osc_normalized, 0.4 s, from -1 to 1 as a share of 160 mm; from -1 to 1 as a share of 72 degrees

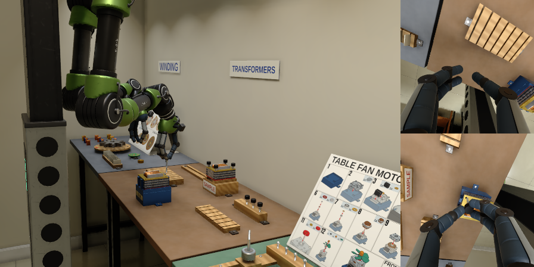R 308 -34 1003, -7 -4 -100, -92 -38 8, 7, tips 0 -12 145, 12 12 146, -12 12 146. L 305 320 1001, -5 -1 -100, 35 -94 -1, 17, tips 0 17 146, 12 -16 147, -12 -16 147. Base. Camera -216 -1375 1340, 43 88 -17, 90 -44 2

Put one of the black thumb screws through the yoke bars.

[-0.001, 0.008, -0.041, 0.001, 0.001, 0.003, 1.00, 0.000, 0.000, 0.000, 0.000, 0.000, 0.000, 0.000, 0.000, 0.000, 0.000, 0.000, 0.000, 0.000, 0.000, 0.000, 0.73, 0.000, 0.000, 0.000, 0.000, 0.000, 0.000, 0.000, 0.000, 0.000, 0.000, 0.000, 0.000]
